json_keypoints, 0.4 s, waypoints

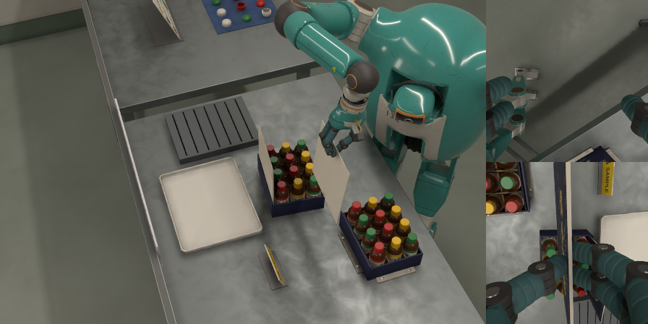R 473 -87 359, 10 -17 -98, 72 -67 19, 0, tips 0 -7 145, 12 9 146, -12 8 146. L 296 483 288, 0 0 -100, 100 9 0, 90, tips 0 54 146, 12 -53 147, -12 -53 147. Base. Camera 1555 322 1619, -56 -35 -75, -49 87 -4
{"right": {"points": [460.8, -67.1, 476.7, 465.7, -80.7, 357.1, 480.1, -94.0, 360.9], "thumb": [0.0, -6.8, 145.1], "index": [11.5, 8.8, 145.8], "middle": [-11.5, 8.2, 145.8]}, "left": {"points": [296.4, 482.9, 407.7, 350.7, 487.9, 287.5, 241.1, 478.0, 287.9], "thumb": [0.0, 54.4, 145.6], "index": [11.5, -52.7, 146.9], "middle": [-11.5, -52.9, 146.7]}, "base": [0.0, 0.0, 0.000]}

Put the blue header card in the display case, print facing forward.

{"right": {"points": [484.8, 31.7, 425.2, 485.3, 20.9, 305.3, 500.0, 7.7, 308.2], "thumb": [0.0, 5.4, 138.9], "index": [11.5, 0.8, 142.2], "middle": [-11.5, -1.1, 141.9]}, "left": {"points": [296.2, 483.2, 406.9, 350.5, 488.0, 286.6, 240.8, 478.0, 287.2]}}
